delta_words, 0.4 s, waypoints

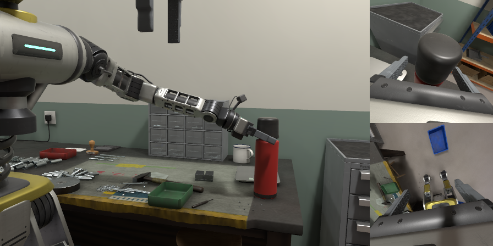R -37 -86 497, 0 100 0, -29 0 -96, 110. L 278 168 1028, 91 41 -2, -2 0 -100, 110. Camera 1112, 0 12 99, 100 -1 0

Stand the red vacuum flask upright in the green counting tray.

R right 0 L right 8 down 83 near 2 tipright 4
